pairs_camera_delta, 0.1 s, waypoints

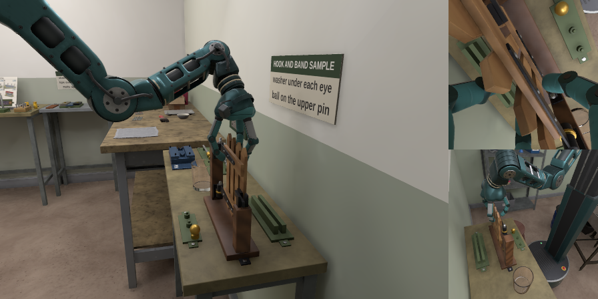R 26 13 742, 0 96 27, -68 -20 70, 46, tips 0 -31 152, 27 16 152, -27 16 152. Camera 1277, 1 -96 -29

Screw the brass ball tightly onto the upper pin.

position x=-1 y=-23 z=-7 grip=+1 thumb thumb_x=+0 thumb_y=+0 thumb_z=+0 index index_x=+0 index_y=+0 index_z=+0 middle middle_x=+0 middle_y=+0 middle_z=+0
